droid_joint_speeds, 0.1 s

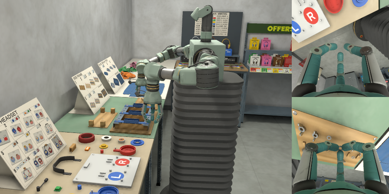R joints 68 69 -91 96 -124 83 -67, 431 -451 49, 0 0 -100, -30 -95 0, 10, tips 0 -13 132, 11 6 133, -11 6 133. L joints 106 87 -111 130 -125 103 -78, 314 409 188, 0 0 -100, 0 -100 0, 21, tips 0 19 146, 16 -9 147, -16 -9 147. Torso joints 433. Base. Camera 276 1729 702, 5 -96 -29, -100 -6 1

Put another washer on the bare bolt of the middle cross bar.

[0.15, -0.40, 0.04, 0.21, -0.15, 0.38, 0.51, 1.00, 0.000, 0.000, 0.000, 0.000, 0.000, 0.000, 0.000, 0.000, 0.000, 0.00, 0.00, 0.00, 0.00, 0.00, 0.00, 0.00, 0.85, 0.000, 0.000, 0.000, 0.000, 0.000, 0.000, 0.000, 0.000, 0.000, 0.000, 0.000, 0.000, 0.00]
